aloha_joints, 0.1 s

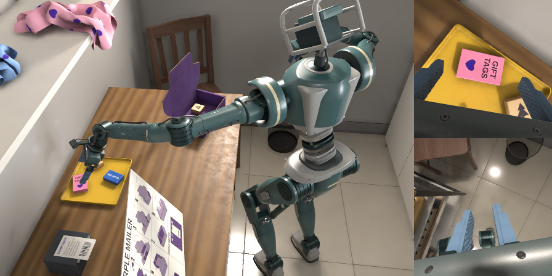R joints 73 57 -57 132 76 -103 68, 398 -216 1002, 34 0 -94, -1 -100 0, 28. L joints 101 90 -116 49 78 -52 44, 301 862 902, 13 53 -84, 97 -23 1, 107. Torso joints 364. Base. Camera -844 921 2009, 65 -34 -68, -48 -87 -2
[1.761, 1.575, -2.029, 0.855, 1.353, -0.910, 0.773, 0.97, 1.272, 0.997, -1.000, 2.309, 1.321, -1.796, 1.190, 0.26, 0.364, 0.000, 0.000, 0.000]

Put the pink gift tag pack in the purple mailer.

[1.674, 1.508, -2.088, 0.750, 1.503, -0.821, 0.731, 0.97, 1.272, 0.993, -1.001, 2.306, 1.320, -1.798, 1.190, 0.26, 0.363, 0.000, 0.000, 0.000]
